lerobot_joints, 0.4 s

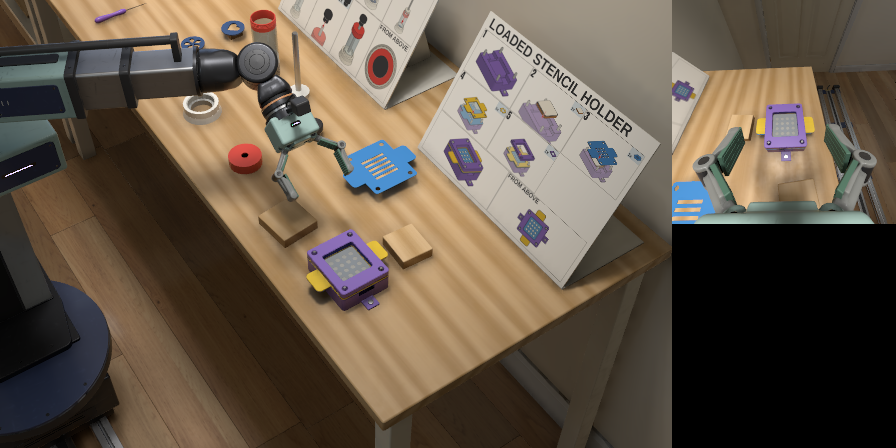R joints -60 91 66 87 127 66 71, 546 531 947, 84 0 -55, 0 -100 0, 96. Torso joints 569. Base. Camera 1499 -34 2088, -57 35 -74, 55 84 -2
{"j1.pos": -60.1, "j2.pos": 91.2, "j3.pos": 66.0, "j4.pos": 86.9, "j5.pos": 127.5, "j6.pos": 66.1, "j7.pos": 71.4, "grip.pos": 100, "t1.pos": 569.1, "forward.pos": 0.0, "left.pos": 0.0, "turn_left.pos": 0.0}

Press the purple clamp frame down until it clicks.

{"done": true}
